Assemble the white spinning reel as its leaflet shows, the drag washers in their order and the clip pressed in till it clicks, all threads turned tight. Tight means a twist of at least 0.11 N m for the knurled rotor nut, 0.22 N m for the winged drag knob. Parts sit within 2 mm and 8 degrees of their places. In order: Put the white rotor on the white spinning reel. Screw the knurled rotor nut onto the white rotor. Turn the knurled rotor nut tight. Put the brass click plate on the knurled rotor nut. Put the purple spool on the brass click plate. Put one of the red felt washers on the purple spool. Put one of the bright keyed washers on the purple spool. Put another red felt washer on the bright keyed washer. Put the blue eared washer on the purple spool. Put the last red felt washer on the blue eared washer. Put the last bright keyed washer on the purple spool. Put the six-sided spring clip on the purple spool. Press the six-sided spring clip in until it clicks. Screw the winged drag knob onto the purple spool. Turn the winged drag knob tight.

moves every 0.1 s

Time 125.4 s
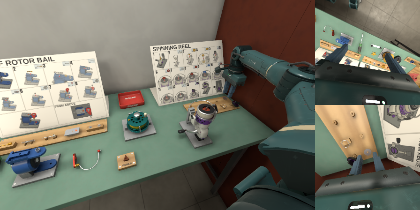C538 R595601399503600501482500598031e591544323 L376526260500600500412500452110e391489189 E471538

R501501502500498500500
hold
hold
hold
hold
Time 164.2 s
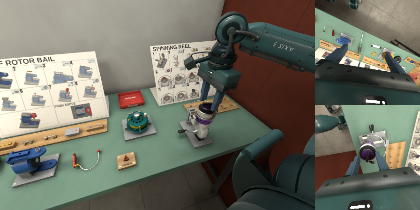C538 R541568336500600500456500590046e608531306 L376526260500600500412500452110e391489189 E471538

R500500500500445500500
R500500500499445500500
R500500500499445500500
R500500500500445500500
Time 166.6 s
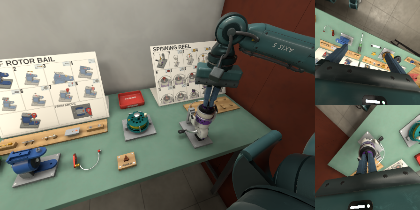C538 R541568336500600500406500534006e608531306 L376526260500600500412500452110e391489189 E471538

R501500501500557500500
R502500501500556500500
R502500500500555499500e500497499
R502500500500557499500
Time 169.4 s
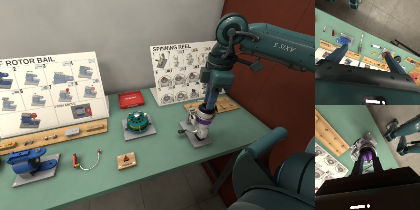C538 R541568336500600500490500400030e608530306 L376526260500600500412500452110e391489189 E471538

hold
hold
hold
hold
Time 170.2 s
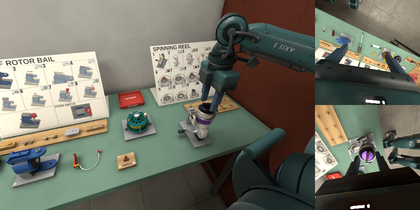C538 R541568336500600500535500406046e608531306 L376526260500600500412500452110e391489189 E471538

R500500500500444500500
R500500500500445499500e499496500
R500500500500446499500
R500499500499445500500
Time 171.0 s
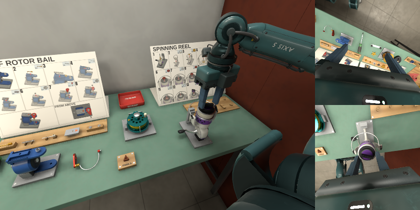C538 R541568336500600500589500546046e608531306 L376526260500600500412500452110e391489189 E471538

R500500500500445500500
R500500500499444500500
R500500500499445500500
R500500500500445501500e501499498
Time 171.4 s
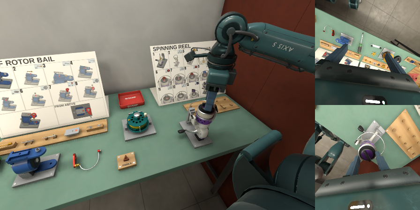C538 R541568336500600500524500597046e607531307 L376526260500600500412500452110e391489189 E471538

R500500500500445500500
R500500500500445500500
R500501500499444500500
R500500500499445500500
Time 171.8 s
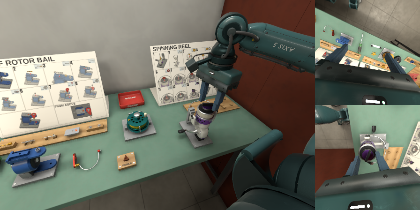C538 R541568336500600500443500582046e608531306 L376526260500600500412500452110e391489189 E471538

R500500500500446500500
R500500500500445500500
R500500500500445500500e500497499
R500500500500446500500
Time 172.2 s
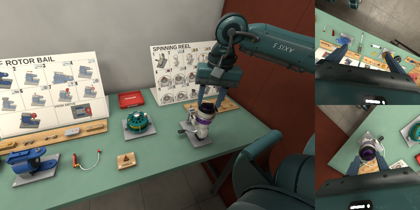C538 R541568336500600500401500513046e608531306 L376526260500600499412500452110e391489189 E471538

R500500500500445500500
R500501500499444500500
R500500500499448500500
R500499500500469500500
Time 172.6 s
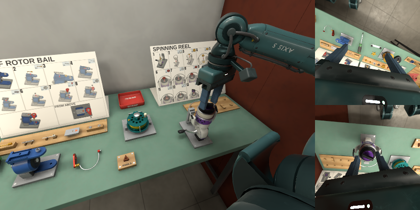C538 R541568336500600500421500439046e608532306 L376526260500600499412500452110e391489189 E471538

R500500500500490500460
R500500500500498500460
R500500500500500500460
hold
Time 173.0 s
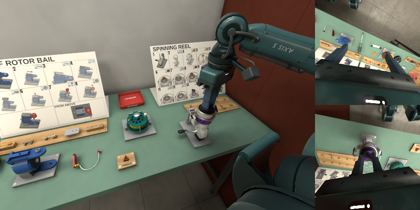C538 R541568336500600500423500436019e608532306 L376526260500600500412500452110e390489189 E471538

hold
hold
hold
hold
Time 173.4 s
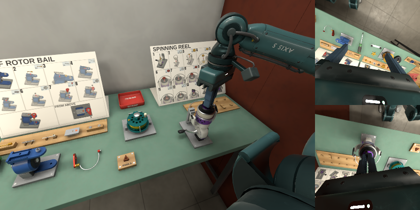C538 R541568336500600500423500436006e608532307 L376526260500600500412500452110e391489189 E471538

R500500500500504500500
R500500500500524500500
R500500500500544500500
R500500501501553500500e500497499
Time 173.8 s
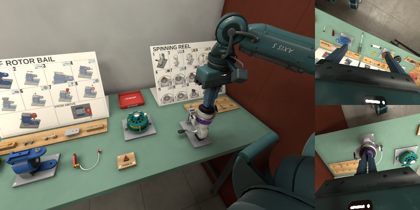C538 R541568336500600500403500476006e608532307 L376526260500600500412500452110e391489189 E471538

R501500501501556499500
R501500501501555500500
R501500501501555500500
R501500501500555499500
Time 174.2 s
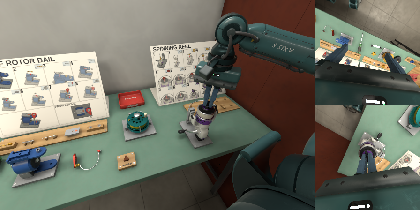C538 R541568336500600500418500557006e608532306 L376526260500600500412500452110e391489189 E471538

R502500501500556499500
R502500500501556499500e501497498
R502500500501555499500
R502500500500556499500
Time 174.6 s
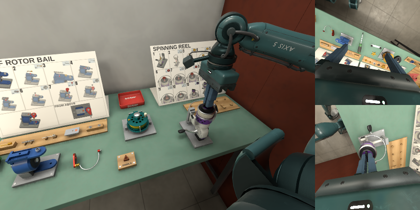C538 R541568336499600500489500599006e608531306 L376526260500600499412500452110e391489189 E471538

R502500500500555499500
R502500499500554499500
R502500499500556499500
R502500499500556499500e501498499
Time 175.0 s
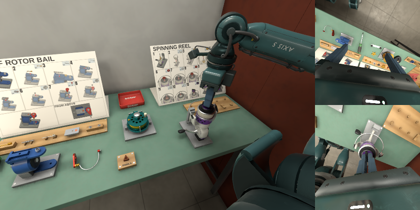C538 R541568336499600500567500575006e608531306 L376526260500600499412500452110e391489189 E471538

R502500499500556499500
R502500498500555499500
R502500498500555499500
R502500498500556499500
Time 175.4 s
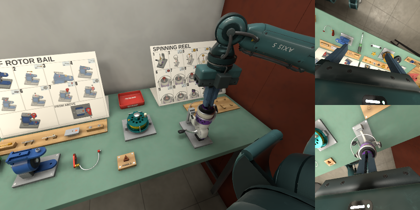C538 R541569336500600500600500499006e608531306 L376526260500600499412500452110e391489189 E471538

R501500498500555500500e501497498
R501500498500554500500
R501500498500554499500
R501500498500555499500
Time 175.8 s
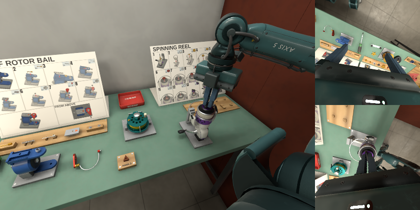C538 R541569336500600500566500425006e608531306 L376526260500600499412500452110e391489189 E471538

R500500498500556500500
R500500499500555500500
R500500499500551500500e500497499
R500500499500532500500
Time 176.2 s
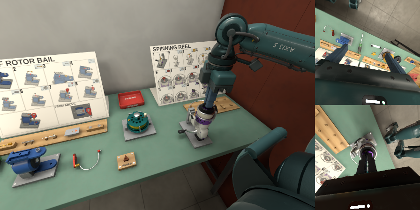C538 R541569336500600500495500400006e608530306 L376526260500600500412500452110e391489189 E471538

hold
hold
hold
R500500499500500500540
hold
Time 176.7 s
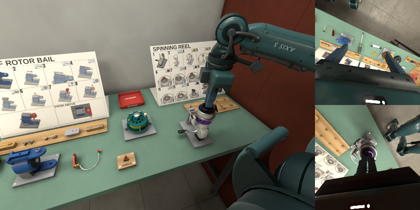C538 R541569336500600500491500400007e608530306 L376526260500600499412500452110e391489189 E471538

hold
hold
R500500501
hold
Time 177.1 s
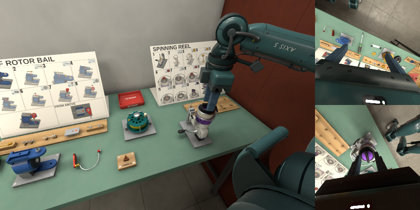C538 R541569336500600500491500400044e608530306 L376526260500600500412500452110e391489189 E471538

hold
hold
R500500500500488500500
R500500500499465500500
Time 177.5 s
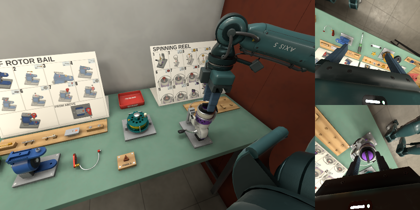C538 R541569336500600500498500400046e608530306 L376526260500600500412500452110e391489189 E471538

R500500500499450500500
R500500500500446500500
R500500500500445500500
R500500500500444500500e500497499
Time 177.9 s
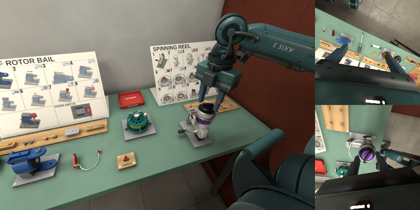C538 R541569336500600500570500429046e608531306 L376526260500600500412500452110e391489189 E471538

R500500500500444500500
R500499500500445500500
R500500500500445500500
R500500500500445500500
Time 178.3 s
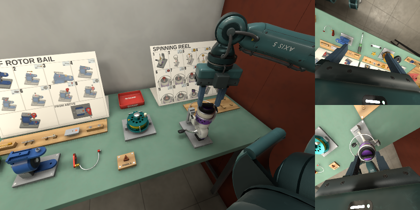C538 R541568336500600500600500506046e608530306 L376526260500600500412500452110e391489189 E471538

R500500500500445500500
R500500500499444500500
R500501500499445500500e501498499
R500500500500445500500
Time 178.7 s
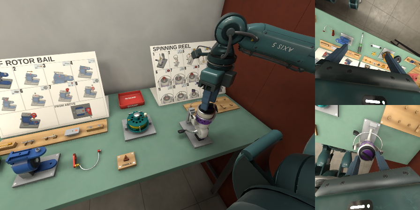C538 R541569336500600499562500579046e608531306 L376526260500600499412500452110e391489189 E471538

R500500500500445500500
R500501500499444500500
R500500500499444500500
R500499500500445501500
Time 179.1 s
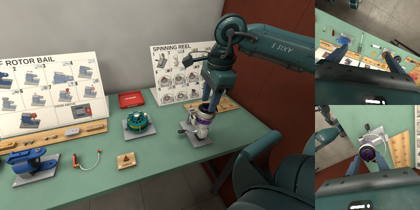C538 R541569336501600500482500598046e607531307 L376526260500600499412500452110e391489189 E471538

R500500500500445501500e501499498
R500500500500445500500
R500500500500445500500
R500500500500444500500
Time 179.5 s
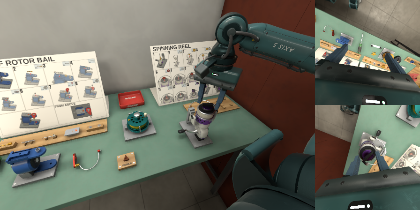C538 R541568336500600500414500551046e608531306 L376526260500600500412500452110e391489189 E471538

R500500500500445500500
R500500500500446499500
R500500500500446499500
R500500500499445500500e500496499
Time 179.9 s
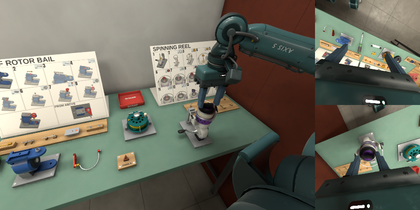C538 R541568336500600501404500470046e608532307 L376526260500600500412500452110e391489189 E471538

R500500500499457500500
R500500500500479500500
R500501500500495500460
R500500500500500500460
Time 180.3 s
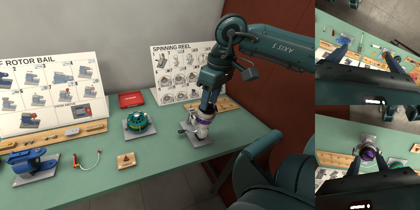C538 R541569336500600500423500436040e608531306 L376526260500600499412500452110e391489189 E471538

R500499500500500500460
hold
hold
R500500500
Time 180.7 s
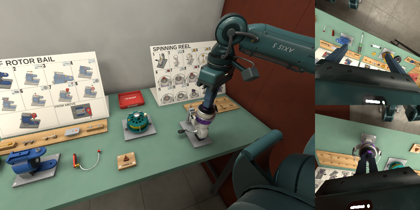C538 R541569336500600500423500436007e608531306 L376526260500600500412500452110e391489189 E471538

hold
hold
R500500500500513500500
R500500500500536500500
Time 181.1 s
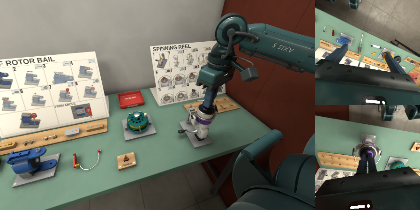C538 R541569336500600500418500442006e608531306 L376526260500600500412500452110e391489189 E471538

R500500500500551500500
R501500500501555500500
R501500500501555500500
R501500500500556500500
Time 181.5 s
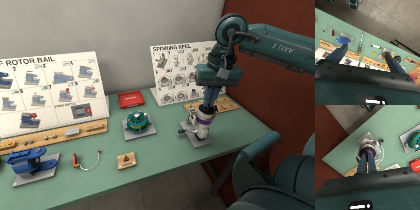C538 R541569336500600500402500519006e608532306 L376526260500600499412500452110e391489189 E471538

R501500500501557499500e499497500
R501500500501557499500
R502500500500556500500
R502500500500557500500
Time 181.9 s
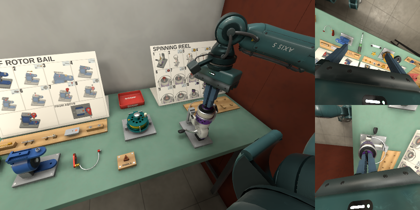C538 R541568336499600500450500587006e608531306 L376526260500600499412500452110e391489189 E471538

R502500500500557499500
R502500500500556499500e500496499
R502500499500556499500
R502500499500556499500
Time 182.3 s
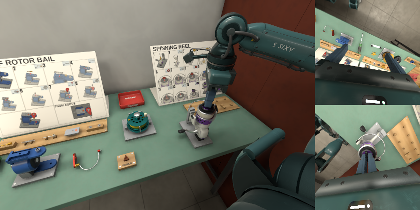C538 R541568336499600500533500594006e608531306 L376526260500600499412500452110e391489189 E471538

R502500499500557499500
R502500499500557499500
R502500499500556499500
R502500499500556499500e500496499
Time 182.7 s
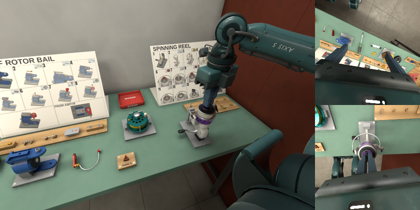C538 R541568336499600500593500537006e608531306 L376526260500600499412500452110e391489189 E471538

R502500498500557499500
R501500498500556500500
R501500498500556500500
R501500498500556499500
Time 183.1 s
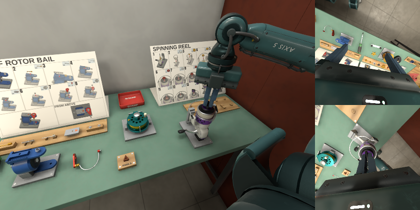C538 R541569336499600500589501454006e608531306 L376526260500600499412500452110e391489189 E471538

R501500499500556499500
R501500499500557500500e500498499
R500500499500544500500
R500500499500521500500
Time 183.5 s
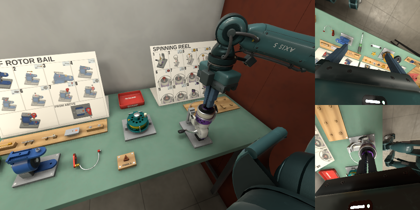C538 R541569336500600500532500405006e608530306 L376526260500600499412500452110e391489189 E471538

R500500499500507500500
hold
hold
R500500499500501500516
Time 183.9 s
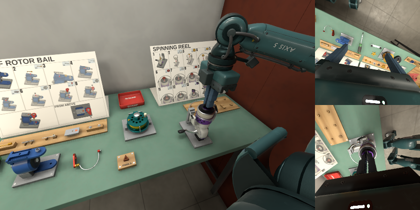C538 R541569336500600500527501404006e608530306 L376526260500600499412500452110e391489189 E471538

hold
hold
hold
hold
hold
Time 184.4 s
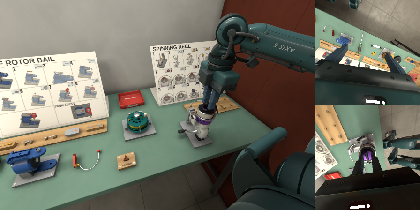C538 R541569336500600500526501403022e608530306 L376526260500600500412500452110e391489189 E471538

R500494500
R500484500
R500474495
R500466486
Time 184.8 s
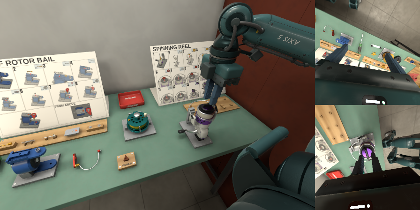C538 R541562335499600500526501403022e607528306 L376526260500600499412500452110e391489189 E471538

R501465476
R501470467
R501478467499500499500
R501484473
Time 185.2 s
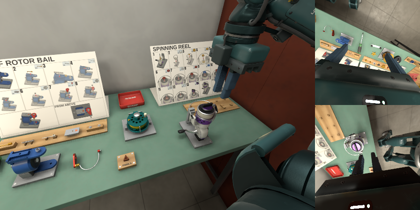C538 R541549322500600501526501403022e607525305 L376526260500600500412500452110e391489189 E471538

R501490482e501493496
R500496492
hold
hold
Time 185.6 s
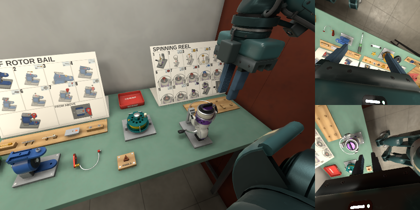C538 R541546317500600500526500403022e608523304 L376526260500600499412500452110e390489189 E471538

hold
hold
hold
hold
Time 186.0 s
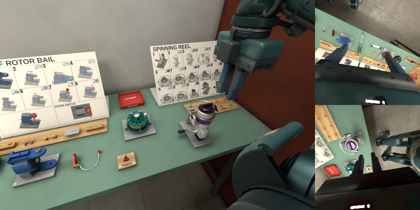C538 R541546318500600500526500403022e608523304 L376526260500600500412500452110e391489189 E471538

hold
hold
hold
hold
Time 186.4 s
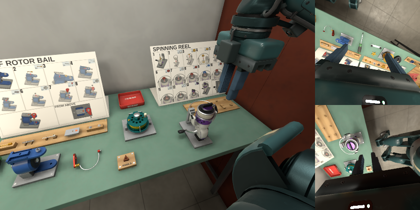C538 R541546318500600500526500403022e608523304 L376526260500600500412500452110e391489189 E471538

done
